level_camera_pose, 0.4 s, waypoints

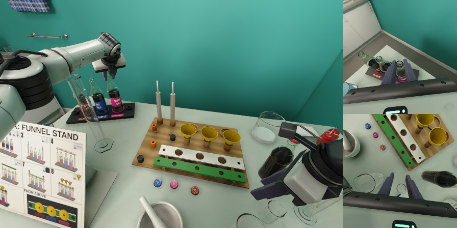R 250 402 181, -15 96 22, 81 0 58, 42. L -321 299 693, -40 71 58, 83 0 56, 27. Base. Head 12 38. Camera 524, 0 62 79, 100 0 0
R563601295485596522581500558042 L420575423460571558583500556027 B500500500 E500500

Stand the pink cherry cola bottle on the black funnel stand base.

R563600295484596522581500558042 L420578423460571558583500556016 B499500500
